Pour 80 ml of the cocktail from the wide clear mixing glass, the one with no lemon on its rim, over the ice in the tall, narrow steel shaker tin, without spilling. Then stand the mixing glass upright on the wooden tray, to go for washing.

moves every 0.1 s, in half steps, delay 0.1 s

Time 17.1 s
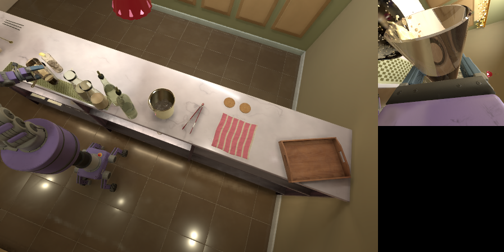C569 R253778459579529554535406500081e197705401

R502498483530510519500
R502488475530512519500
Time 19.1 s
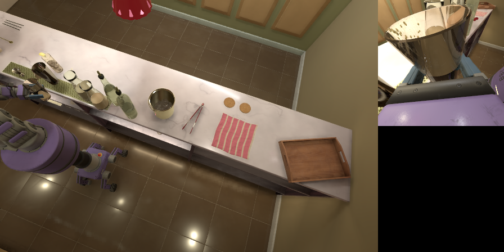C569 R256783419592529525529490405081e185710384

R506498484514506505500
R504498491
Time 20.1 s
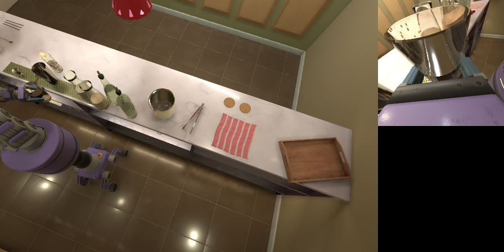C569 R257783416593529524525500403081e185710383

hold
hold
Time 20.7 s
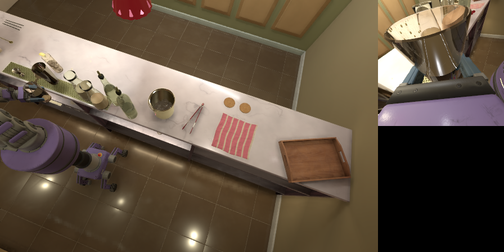C569 R257783416593529524525500403081e185710383

B498487500
B498484500
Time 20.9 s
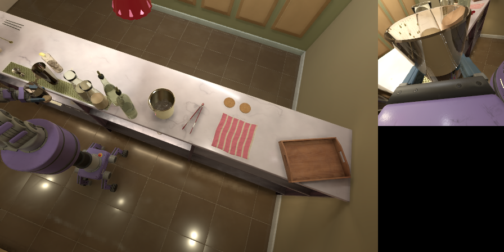C569 R259783415593529524525500403081e188710381

B497481500
B496478500
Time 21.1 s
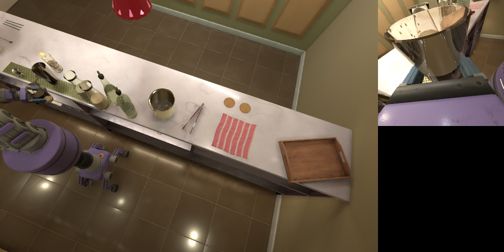C569 R263783414593529524525500403081e192710380

B495474500
B495471500
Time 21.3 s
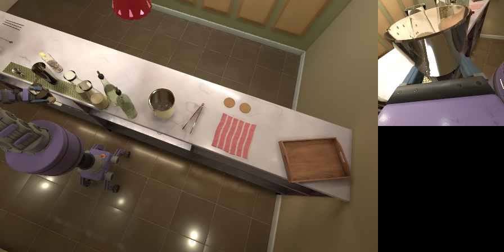C569 R268783412593529524525500403081e198710378

B495468500
B494465499
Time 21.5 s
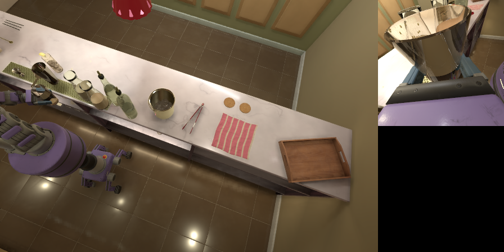C569 R275783409593529524525500403081e204710375

B493462499
B493460500
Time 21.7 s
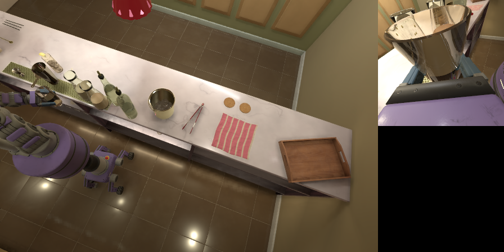C569 R282783406593529524525500403081e212710372

B493457500
B492454500
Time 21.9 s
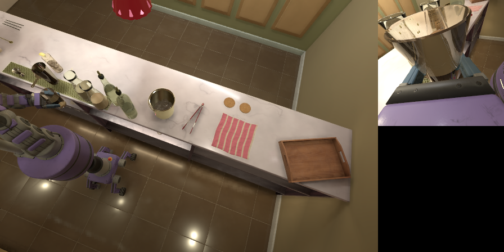C569 R291783403593529524525500403081e221710369

B492451500
B492448500
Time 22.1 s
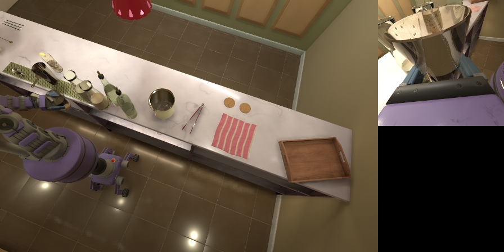C569 R298783400593529524525500403081e226710367

B491446500
B490444499
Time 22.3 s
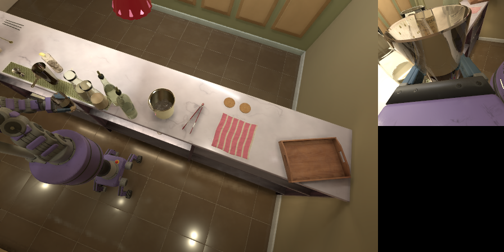C569 R309783396593529524525500403081e237710363

B490442499
B490439500
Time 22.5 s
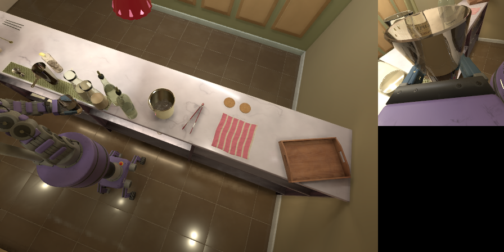C569 R324783390593529524525500403081e254710356

B489437500
B489436500
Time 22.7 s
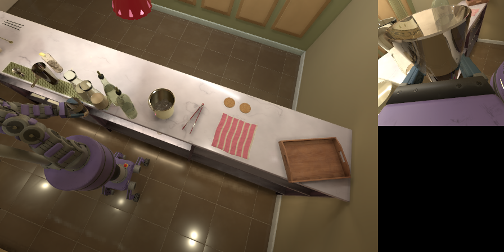C569 R333783386593529524525500403081e261710353

B489434500
B489433499
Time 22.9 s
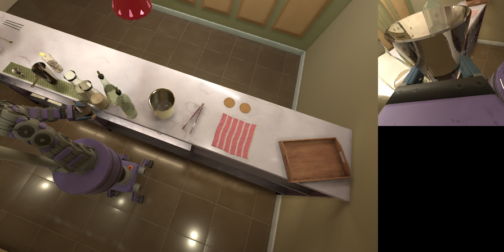C569 R350783379593529524525500403081e281710345

B488432499
B488430500
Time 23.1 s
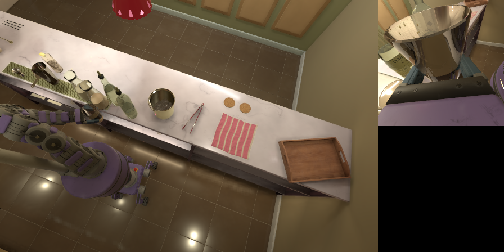C569 R364783374593529524525500403081e295710340

B488428500
B488427500
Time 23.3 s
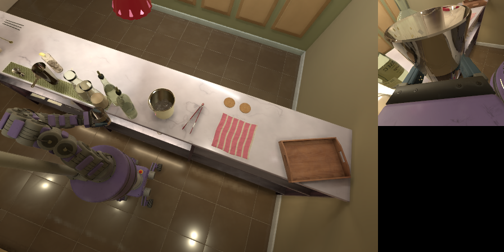C569 R379783368593529524525500403081e310710333

B488428499
B488427499
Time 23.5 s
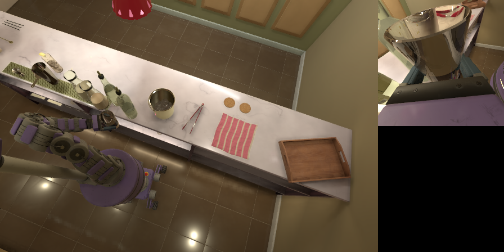C569 R394783362593529524525500403081e325710328

B487426500
B487426500
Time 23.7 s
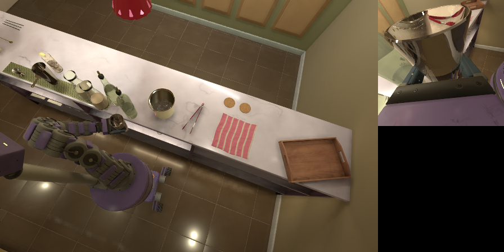C569 R410783356593529524525500403081e341710322

B487426499
B488426499
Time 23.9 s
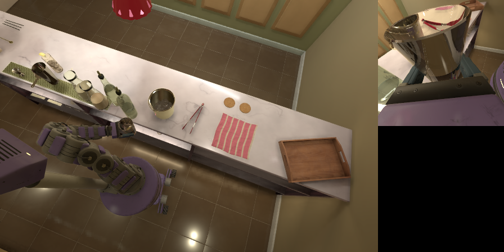C569 R425783349593529524525500403081e356710315

B488425500
B487425500
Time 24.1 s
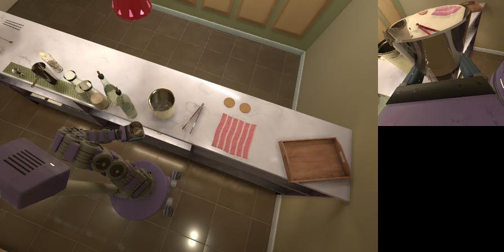C569 R441783343593529523524500403081e372710309

B487426500
B488427500
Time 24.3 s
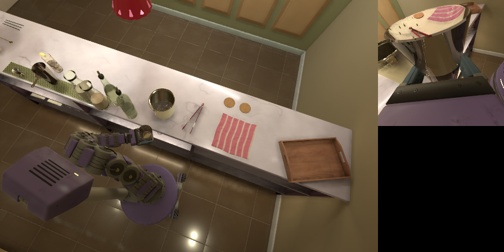C569 R456783337593529523524500403081e387710303

B488428499
B488429499
